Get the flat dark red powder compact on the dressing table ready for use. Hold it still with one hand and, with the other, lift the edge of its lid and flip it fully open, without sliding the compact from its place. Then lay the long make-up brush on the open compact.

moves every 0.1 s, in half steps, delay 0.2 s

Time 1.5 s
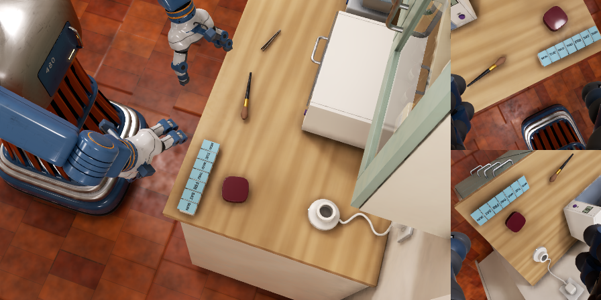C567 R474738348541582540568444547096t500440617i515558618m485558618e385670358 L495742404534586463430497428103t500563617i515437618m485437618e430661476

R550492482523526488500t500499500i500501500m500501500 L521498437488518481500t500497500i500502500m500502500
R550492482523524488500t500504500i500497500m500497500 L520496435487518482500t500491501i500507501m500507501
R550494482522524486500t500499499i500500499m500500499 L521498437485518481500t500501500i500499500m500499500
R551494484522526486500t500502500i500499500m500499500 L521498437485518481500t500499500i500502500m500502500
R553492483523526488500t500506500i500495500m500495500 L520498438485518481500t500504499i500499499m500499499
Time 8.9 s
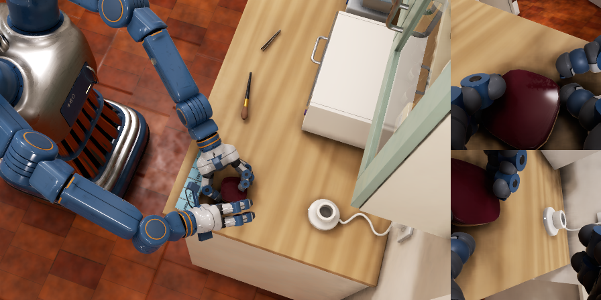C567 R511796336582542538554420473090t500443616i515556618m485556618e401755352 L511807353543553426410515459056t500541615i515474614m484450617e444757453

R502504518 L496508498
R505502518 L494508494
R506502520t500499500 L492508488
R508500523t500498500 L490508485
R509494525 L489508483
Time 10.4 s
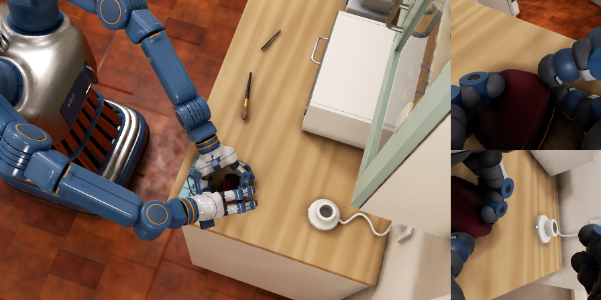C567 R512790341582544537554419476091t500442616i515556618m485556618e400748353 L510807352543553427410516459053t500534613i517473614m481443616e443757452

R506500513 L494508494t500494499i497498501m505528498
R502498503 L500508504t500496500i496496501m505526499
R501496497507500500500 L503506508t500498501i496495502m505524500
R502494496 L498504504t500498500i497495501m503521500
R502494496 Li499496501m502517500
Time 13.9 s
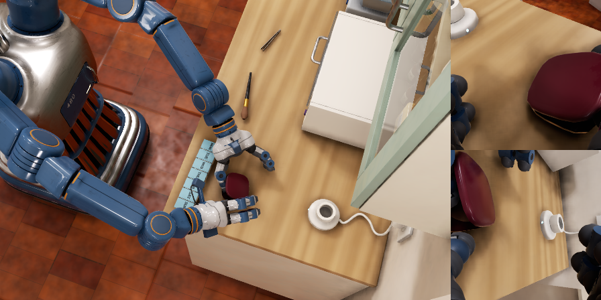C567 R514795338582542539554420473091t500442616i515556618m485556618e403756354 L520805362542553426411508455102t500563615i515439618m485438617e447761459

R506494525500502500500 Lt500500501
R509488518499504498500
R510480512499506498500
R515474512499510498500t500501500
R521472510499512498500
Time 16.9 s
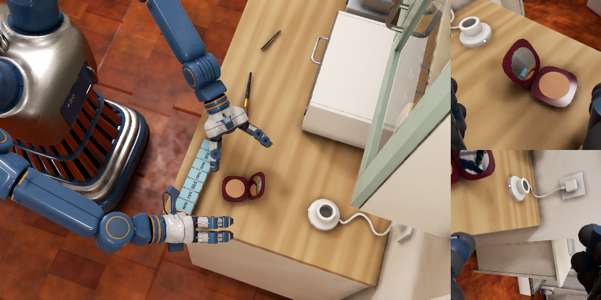C567 R498773318590539518543417465090t500443616i515556618m485556618e384735347 L515789372543553427411509455115t500572616i515430617m485429617e446739471

R496498493 L499496503
hold
hold
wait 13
L501494521503508498500
L503490543508516497500t500499500i500503500m500503500e521516555
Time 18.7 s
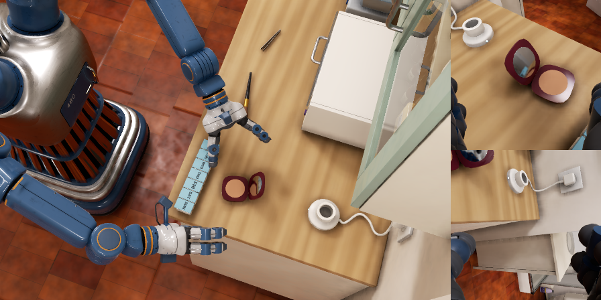C567 R496773314590539518543417465090t500443616i515556618m485556618e383736346 L514788373542553427411509455115t500571616i515430617m485429617e446738472

L509492566513524494500t500497501i500501501m500502501e526526574
L509498577516530492500t500493503i500505502m500505502e525532577
L508504580515534490500t500496500i500504500m500504500
L508508580514534491500t500497499i500506499
L510512579515534493500i500504499m500502499
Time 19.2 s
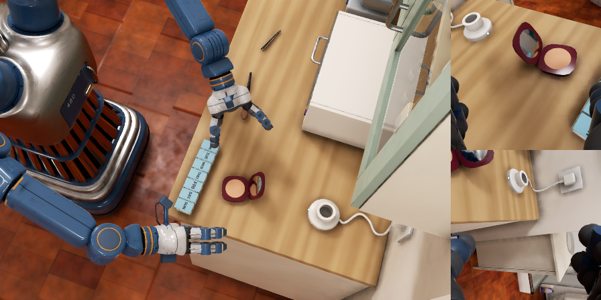C567 R496773314590539518543417465090t500443616i515556618m485556618e383736346 L516787388531559425405517475112t500567617i515432619m485433618e452744490

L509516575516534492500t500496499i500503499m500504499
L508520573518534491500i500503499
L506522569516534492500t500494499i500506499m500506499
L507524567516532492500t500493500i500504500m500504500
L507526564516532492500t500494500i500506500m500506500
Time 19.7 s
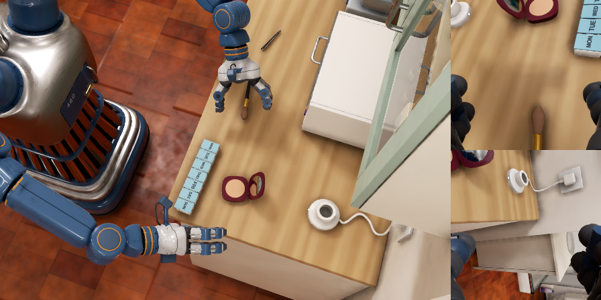C567 R496773314590539518543417465090t500443616i515556618m485556618e383736346 L519791409512568428404526509100t500562616i515440618m485439618e454752499

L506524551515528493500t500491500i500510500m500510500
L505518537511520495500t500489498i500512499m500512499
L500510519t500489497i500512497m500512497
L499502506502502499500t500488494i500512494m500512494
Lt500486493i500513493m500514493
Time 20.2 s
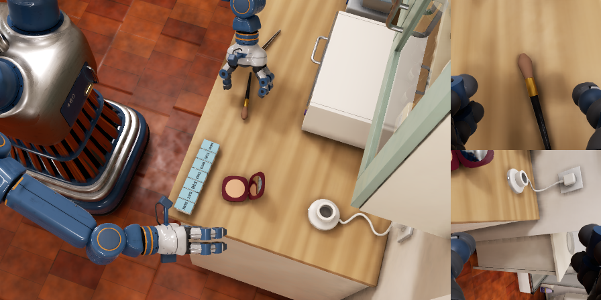C567 R496773314590539518543417465090t500443616i515556618m485556618e383736346 L520797423499576435411529535072t500548615i515454617m485453616e455755498

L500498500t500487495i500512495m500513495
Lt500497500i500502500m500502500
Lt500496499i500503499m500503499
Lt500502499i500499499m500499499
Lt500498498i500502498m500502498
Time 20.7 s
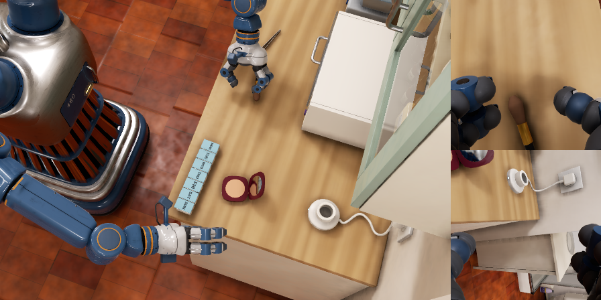C567 R496773314590539518543417465090t500443616i515556618m485556618e383736346 L520797423499576436411529535047t500536610i515465611m485465611e455755498

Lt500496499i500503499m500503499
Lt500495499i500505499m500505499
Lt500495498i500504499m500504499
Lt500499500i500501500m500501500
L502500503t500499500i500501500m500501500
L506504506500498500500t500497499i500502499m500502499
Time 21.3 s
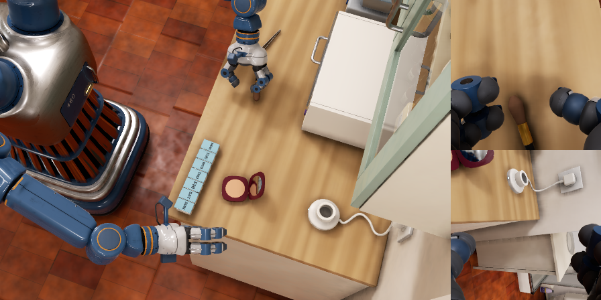C567 R496773314590539518543417465090t500443616i515556618m485556618e383736346 L520797423499576436411529535038t500531607i515470609m485470609e455755498

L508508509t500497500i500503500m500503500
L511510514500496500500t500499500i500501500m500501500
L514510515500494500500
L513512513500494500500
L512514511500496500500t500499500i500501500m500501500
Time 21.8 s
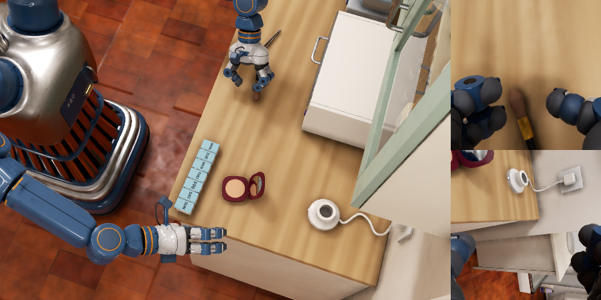C567 R496773314590539518543417465090t500443616i515556618m485556618e383736346 L523799425501576436410529533034t500528607i515472609m485472609e455757498

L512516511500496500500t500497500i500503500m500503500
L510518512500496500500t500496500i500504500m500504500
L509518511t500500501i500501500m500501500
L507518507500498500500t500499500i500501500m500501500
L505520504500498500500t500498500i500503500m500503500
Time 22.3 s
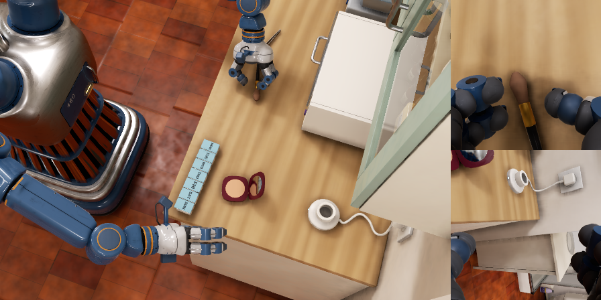C567 R496773314590539518543417465090t500443616i515556618m485556618e383736346 L526804428503576436409529529029t500526607i515474609m485474609e455760498

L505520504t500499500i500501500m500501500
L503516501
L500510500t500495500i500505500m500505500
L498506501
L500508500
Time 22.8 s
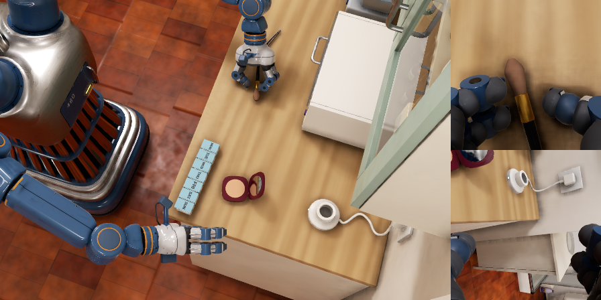C567 R496773314590539518543417465090t500443616i515556618m485556618e383736346 L527808429504576436409529529027t500525607i515475609m485475609e456762498

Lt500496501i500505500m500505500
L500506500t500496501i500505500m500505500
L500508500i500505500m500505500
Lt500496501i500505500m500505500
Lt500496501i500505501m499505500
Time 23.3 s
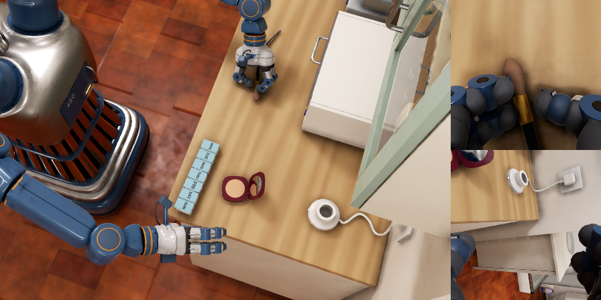C567 R496773314590539518543417465090t500443616i515556618m485556618e383736346 L528809429504576436409529528012t500517607i515482609m485482609e456763498

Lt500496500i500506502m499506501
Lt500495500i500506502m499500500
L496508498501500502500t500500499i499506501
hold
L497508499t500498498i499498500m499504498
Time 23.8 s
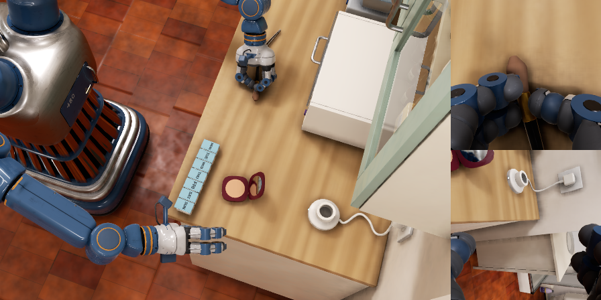C567 R496773315590539518543417465090t500443616i515556618m485556618e383736346 L528809429505576435409530528002t500513608i516491610m486485610e456762498

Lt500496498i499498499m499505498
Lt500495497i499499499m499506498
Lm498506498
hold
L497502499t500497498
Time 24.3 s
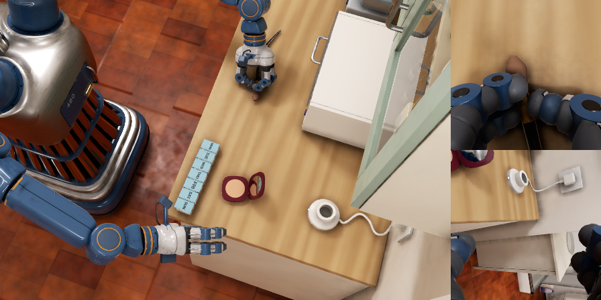C567 R496773315590539518543417465090t500443616i515556618m485556618e383736346 L528809429505576436409530528001t500512607i516492609m487485610e456762498

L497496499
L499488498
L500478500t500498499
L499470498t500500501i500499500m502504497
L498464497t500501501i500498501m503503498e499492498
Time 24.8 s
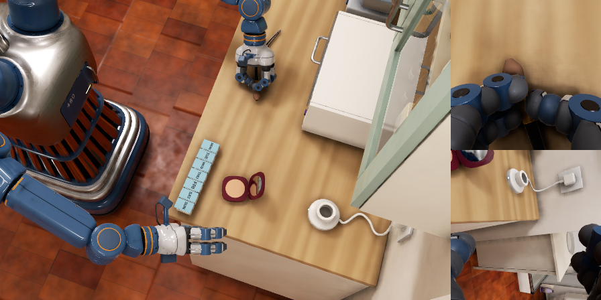C567 R496773314590539518543417465090t500443616i515556618m485556618e383736346 L528807429504577436409529528000t500510606i516492609m483486610e456761498

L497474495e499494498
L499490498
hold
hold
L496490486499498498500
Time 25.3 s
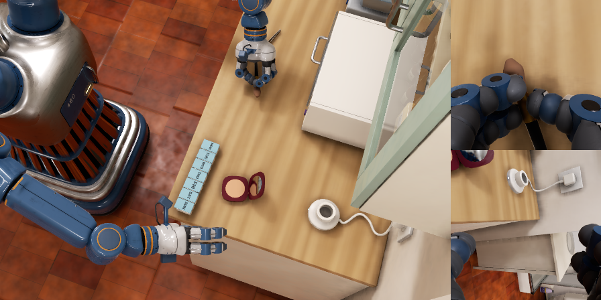C567 R496773314590539518543417465090t500443616i515556618m485556618e383736346 L527801429504577436409529528001t500512608i516491609m485486610e455759497

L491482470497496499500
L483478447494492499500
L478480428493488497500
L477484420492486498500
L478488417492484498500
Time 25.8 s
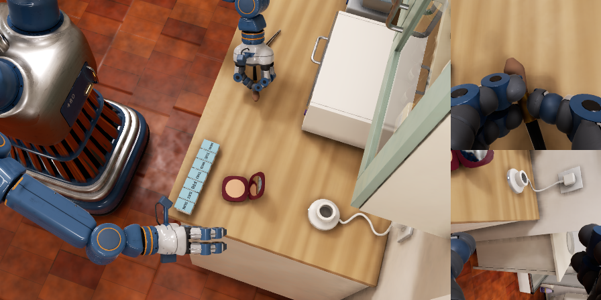C567 R496773314590539518543417465090t500443616i515556618m485556618e383736346 L525798420508575434408530523001t500512608i516491609m485486610e455756496

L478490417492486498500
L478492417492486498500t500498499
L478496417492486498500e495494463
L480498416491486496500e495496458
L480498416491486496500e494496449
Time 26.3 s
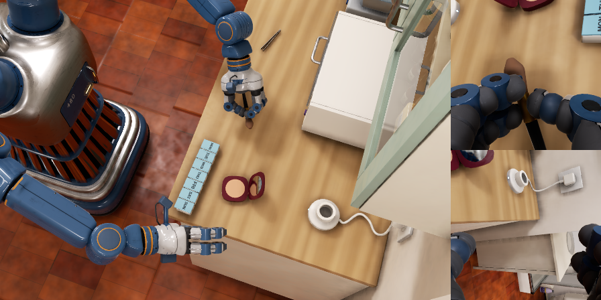C567 R496773314590539518543417465090t500443616i515556618m485556618e383736346 L519796397518569430406533508001t500512608i516491609m485486610e454752488

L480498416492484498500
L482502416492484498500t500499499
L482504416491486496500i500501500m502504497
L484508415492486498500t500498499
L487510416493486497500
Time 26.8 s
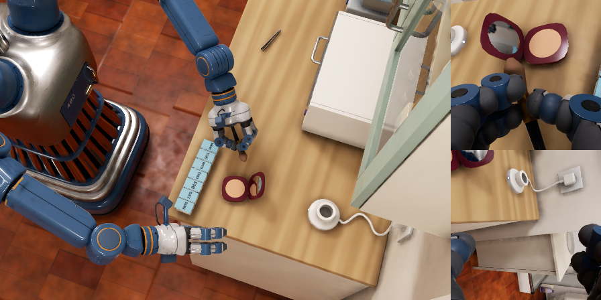C567 R496773314590539518543417465090t500443616i515556618m485556618e383736346 L514796373529563428407535492001t500512608i516491609m485486610e450751471

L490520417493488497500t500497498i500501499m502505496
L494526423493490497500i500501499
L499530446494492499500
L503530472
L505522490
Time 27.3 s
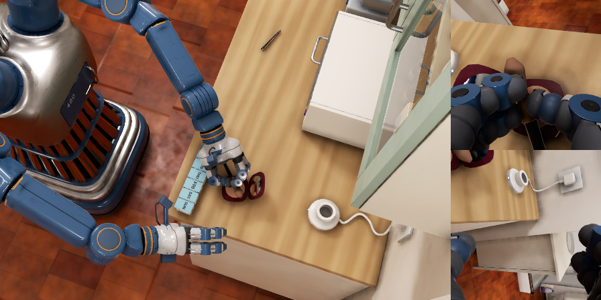C567 R496773314590539518543417465090t500443616i515556618m485556618e383736346 L511801351538558428409536480000t500511607i516492609m485486610e442761450

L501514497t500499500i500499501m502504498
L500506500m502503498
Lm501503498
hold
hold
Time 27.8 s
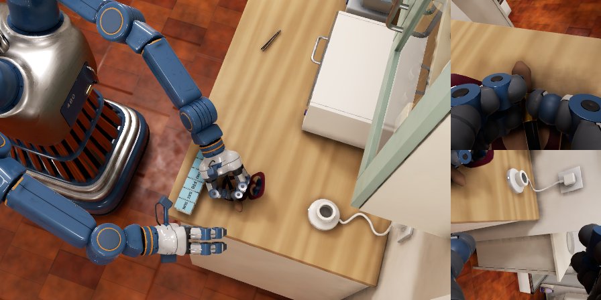C567 R496773314590539518543417465090t500443616i515556618m485556618e383736346 L512806349539557428409535479000t500512608i516491609m486486610e441766447

Lm500501499
Lt500500499m500501500
Lt500501500i500498499m500499500
Lt500502500i500497499m500498500
Lt500503500i500496499m500497500
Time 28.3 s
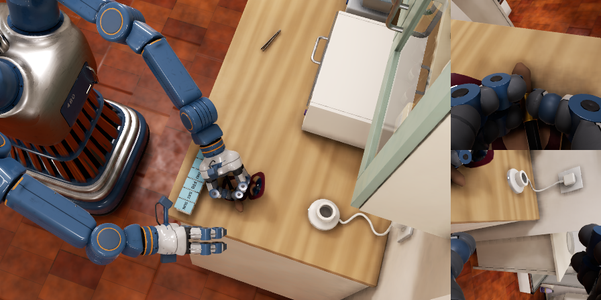C567 R496773314590539518543417465090t500443616i515556618m485556618e383736346 L512806349539557428409535479001t500512608i516491610m486486610e441766447

Lt500504500i500496499m500496500
Lt500509500i500493500m500494500
Lt500507500i500493501m499496500
Lm499498500
hold
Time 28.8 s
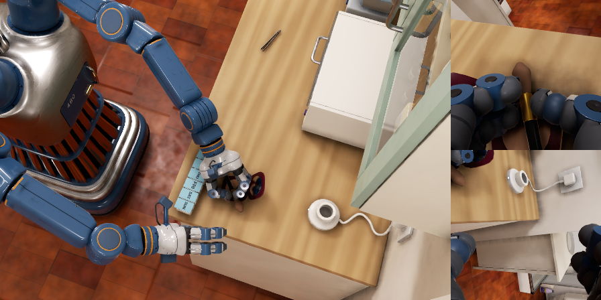C567 R496773314590539518543417465090t500443616i515556618m485556618e383736346 L512806349539557428409535479012t500518608i516485608m486482610e441766447

hold
Lt500501501
Lt500502501i500498501m500499500
Lt500503501
L498492501t500505500i500496500m500497499
L498482504m500497500
L495470508t500505500i500495500m500495500
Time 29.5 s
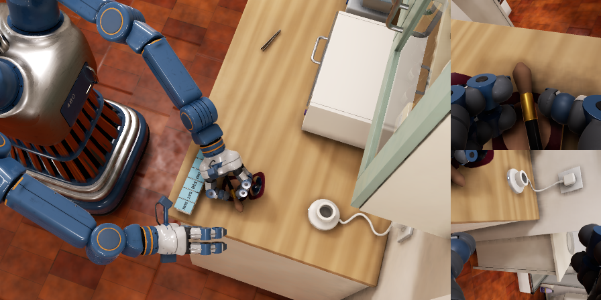C567 R496773314590539518543417465090t500443616i515556618m485556618e383736346 L512805349539557428409535479021t500523608i516480610m485480609e441765447

L491462513t500504500i500495500m500494500
L482454521t500504500i500494500m500494500
L470444535t500508500i500491500m500491500e513412558
L461444546t500504500i500495500m500495500e502398563
L455450552t500508501i500492501m500492501e490398559
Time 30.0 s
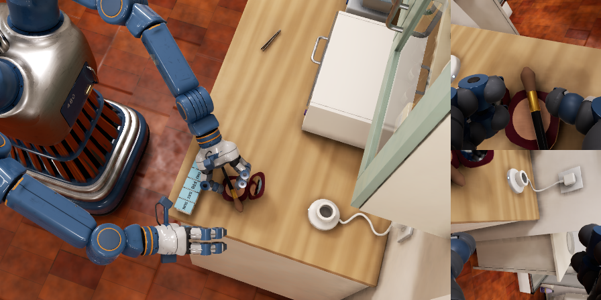C567 R496773314590539518543417465090t500443616i515556618m485556618e383736346 L508794354539557428409536479035t500530608i516472609m485472609e444750456

L455460548t500503500i500496500m500496500e481412548
L464470540t500508503i500492503m500492503e480434536
L476482525t500507504i500492504m500493504e485460521
L489492512t500506503m500494503e494482509
L497500502e499498503
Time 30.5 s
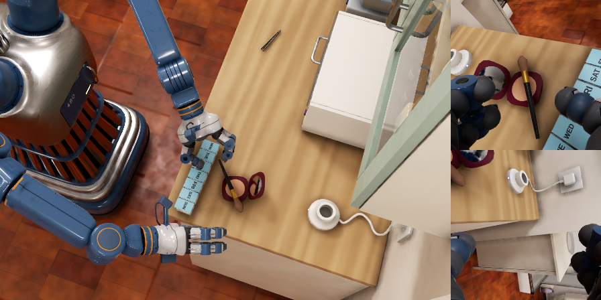C567 R496773315590539518543417465090t500443616i515556618m485556618e383736346 L498785366539557428409536478053t500539611i516463612m485463612e440728468

Le503504501
hold
hold
hold
hold
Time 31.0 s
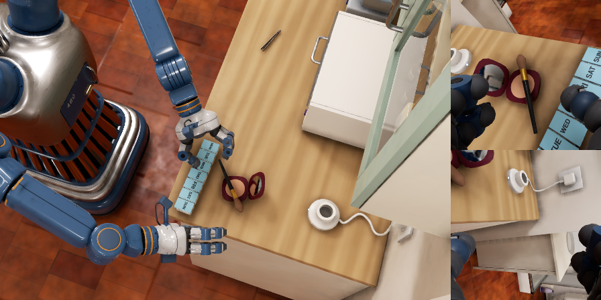C567 R496773314590539518543417465090t500443616i515556618m485556618e383736346 L498785366539557428409535479060t500542612i516459614m485460613e440728468

hold
hold
hold
hold
hold
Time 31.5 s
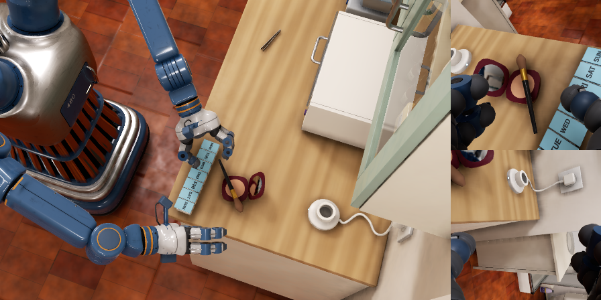C567 R496773314590539518543417465090t500443616i515556618m485556618e383736346 L498785366539557428409535479060t500542612i516459614m485460613e440728468

done
